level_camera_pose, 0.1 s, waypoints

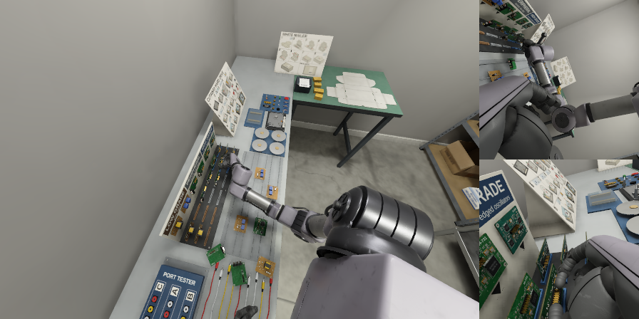R -99 752 468, -72 66 22, 36 8 93, 11, tips 16 27 109, 22 61 110, 5 45 63, -12 43 56, -28 41 51. L 51 570 -165, 92 -22 32, 28 -19 -94, 96, tips 15 12 123, 26 -105 124, 5 -106 125, -16 -106 122, -40 -102 103. Base. Head -57 57. Camera 805, 0 84 54, 100 0 0
R475688367428566522536508593011t500500500i500500500m500500500r500500500l500500500 L513643209592478532528481406096t500500500i500500500m500500500r500500500l500500500 B500500500 E500500

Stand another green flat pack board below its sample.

R475692367427566519536513592000t501506498i500494497m500499501l500499500 L513642209 E502500
